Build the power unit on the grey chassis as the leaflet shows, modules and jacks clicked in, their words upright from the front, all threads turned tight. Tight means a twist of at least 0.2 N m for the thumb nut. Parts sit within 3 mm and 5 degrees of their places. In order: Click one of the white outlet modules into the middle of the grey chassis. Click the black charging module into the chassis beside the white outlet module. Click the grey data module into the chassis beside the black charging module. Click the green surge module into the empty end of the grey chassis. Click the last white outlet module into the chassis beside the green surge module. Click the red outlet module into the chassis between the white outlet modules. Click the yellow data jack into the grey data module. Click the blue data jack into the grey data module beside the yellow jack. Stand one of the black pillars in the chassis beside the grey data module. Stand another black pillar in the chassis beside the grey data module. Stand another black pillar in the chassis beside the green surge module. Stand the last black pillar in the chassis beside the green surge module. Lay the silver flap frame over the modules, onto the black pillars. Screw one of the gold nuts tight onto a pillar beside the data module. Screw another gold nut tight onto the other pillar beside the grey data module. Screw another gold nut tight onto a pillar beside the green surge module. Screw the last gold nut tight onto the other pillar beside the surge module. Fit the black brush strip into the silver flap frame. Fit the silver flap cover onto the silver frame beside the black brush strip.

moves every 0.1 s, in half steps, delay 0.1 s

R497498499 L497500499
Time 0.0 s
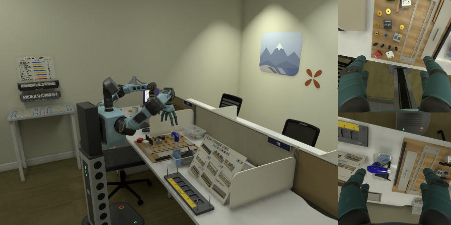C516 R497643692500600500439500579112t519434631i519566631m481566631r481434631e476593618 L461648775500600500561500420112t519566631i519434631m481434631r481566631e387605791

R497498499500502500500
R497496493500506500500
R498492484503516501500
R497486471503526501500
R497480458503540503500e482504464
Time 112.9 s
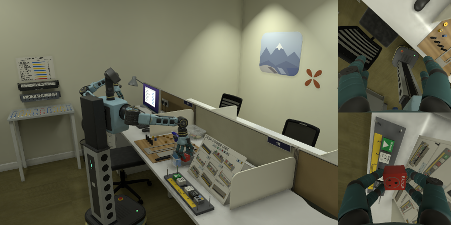C516 R522679617509599491575500566038t518473630i519527631m481528631r481473631e443609614 L374631820500600501591500459112t519566631i519434631m481434631r481566631e307612816

R495630399497542499500i499457477m499457476r499541478e525542499
R495620420497536499500i499457477m499457476r499541478
R497608441497530499500i499457477m499457476r499541478
R498590467i499457477m499457476r499541478
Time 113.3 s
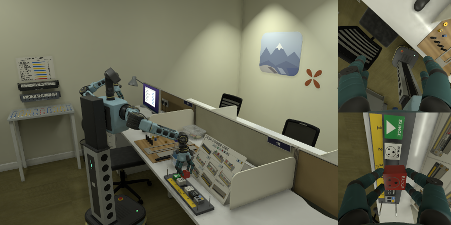C516 R521699602506599489588500548038t519473630i519527631m481527631r481473631e447615613 L374631820500600501591500459112t519566631i519434631m481434631r481566631e307612816

R500570483i499457477m499457476r499541478
R501544497i499457477m499457476r499541478
R500522500i499457477m499457476r499541478
Ri499457477m499457476r499541478
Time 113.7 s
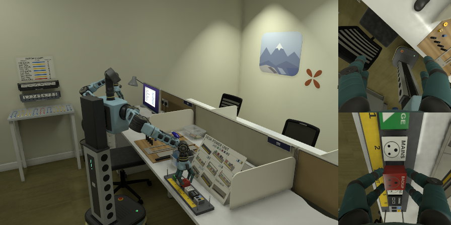C516 R521710598506599488590500543038t519473630i519527631m481527631r481473631e451619614 L374631820500600501591500459112t519566631i519434631m481434631r481566631e307612816

Ri499457477m499457476r499541478
Ri499457477m499457476r499541478
Rt499526491i499457477m499457477r499541479
Ri499457477m499457477r499541479
Ri499457477m499457476r499541478
R497498503
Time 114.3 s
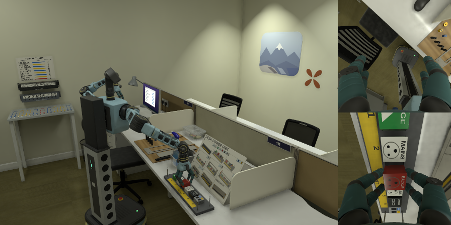C516 R522710598506599487590500543038t519473630i519527631m481527631r481473631e451619614 L374631820500600501591501459112t519566631i519434631m481434631r481566631e307612816

hold
R497498503i499457477m499457476r499541478
Ri499457477m499457476r499541478
Ri499457477m499457476r499541478
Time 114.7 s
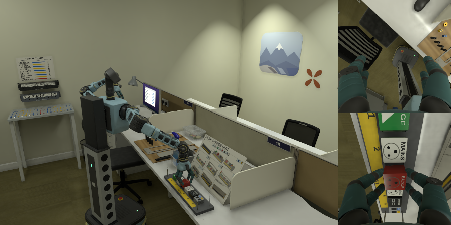C516 R521710599506599487590500543038t519473630i519527631m481527631r481473630e451619614 L374631820500600501591501459112t519566631i519434631m481434631r481566631e307612816

Ri499457477m499457476r499541478
Ri499457477m499457476r499541478
Ri499457477m499457476r499541478
R498502501i499457477m499457476r499541478
R496506501502502499500i499457477m499457476r499541478
R497510503i499457477m499457476r499541478
R497512503i499457477m499457476r499541478
R497512503500502500500i499457477m499457476r499541478
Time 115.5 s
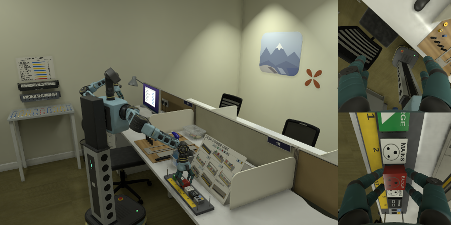C516 R521711599506599488590500543038t519473630i519527631m481527631r481473630e451620614 L374631820500600501591501459112t519566631i519434631m481434631r481566631e307612816

R496512501i499457477m499457476r499541478
R498512501i499457477m499457476r499541478
R498512501i499457477m499457476r499541479
R498512501i499457477m499457476r499541479
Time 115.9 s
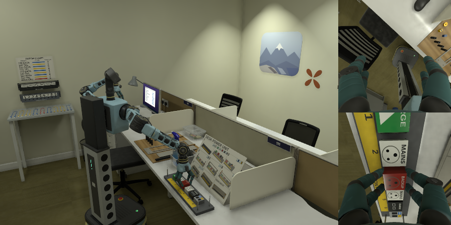C516 R521713599506599488591500542038t519473630i519527631m481527631r481473630e452620614 L374631820500600501591500459112t519566631i519434631m481434631r481566631e307612816

R498514501i499457477m499457477r499541479
R498516501i499457477m499457477r499541479
R498518501i499457477m499457477r499541479
R499520498i499457477m499457477r499541479
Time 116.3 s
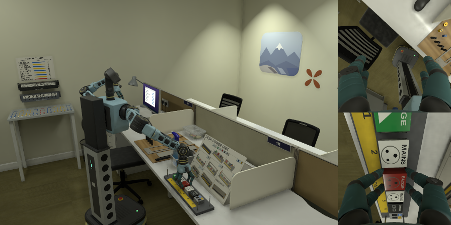C516 R521714599506599487591500542038t519473630i519527631m481527631r481473631e453621614 L374631820500600501591500459112t519566631i519434631m481434631r481566631e307612816

R499522498i499457477m499457477r499541479
R499524498i499457477m499457477r498541479
Ri499457477m499457477r498541479
R500510500t500527489i500458479m500458478
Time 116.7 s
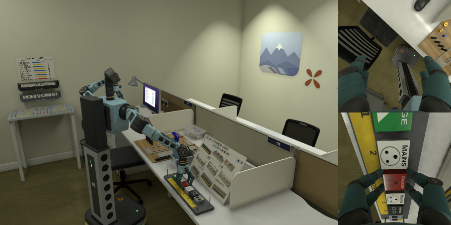C516 R521716599506599487591499542038t519473630i519527631m481527631r481473631e454621615 L374631820500600500591500459112t519566631i519434631m481434631r481566631e307612816

R498500501
R498494501
hold
R498494501
